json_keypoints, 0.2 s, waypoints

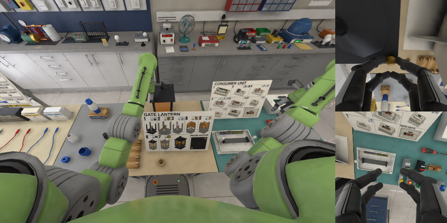R 402 -607 313, 0 0 -100, 19 -98 0, 39, tips 18 -27 147, 18 28 146, -18 28 146, -18 -28 146. L 577 93 243, 0 10 -100, -100 2 0, 17, tips 18 15 146, 18 -18 147, -18 -7 143, -18 5 143. Base. Head -2 56. Camera 104 -5 793, 56 -2 -83, -4 -100 0
{"right": {"points": [401.8, -607.4, 432.8, 396.8, -577.9, 312.9, 407.9, -635.8, 312.7], "thumb": [18.4, -27.5, 146.8], "index": [18.4, 27.5, 146.1], "middle": [-18.4, 27.5, 146.3], "ring": [-18.4, -27.9, 146.2]}, "left": {"points": [576.8, 80.8, 362.2, 558.2, 93.0, 242.9, 595.1, 92.2, 242.7], "thumb": [18.2, 14.9, 146.1], "index": [18.4, -18.0, 146.5], "middle": [-18.4, -7.0, 143.4], "ring": [-18.4, 5.2, 142.9]}, "base": [0.0, 0.0, 0.000], "head": [-0.042, 0.980]}

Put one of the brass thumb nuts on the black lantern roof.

{"right": {"points": [402.1, -607.8, 432.5, 397.1, -578.0, 312.6, 408.2, -636.4, 312.4], "middle": [-18.4, 27.2, 146.4], "ring": [-18.4, -27.2, 146.4]}, "left": {"points": [579.1, 79.7, 360.4, 575.6, 95.9, 241.1, 594.1, 84.2, 241.0], "thumb": [18.2, 1.9, 141.1], "index": [18.4, 1.0, 139.5], "middle": [-18.4, 1.0, 139.4], "ring": [-18.4, -2.8, 139.9]}}
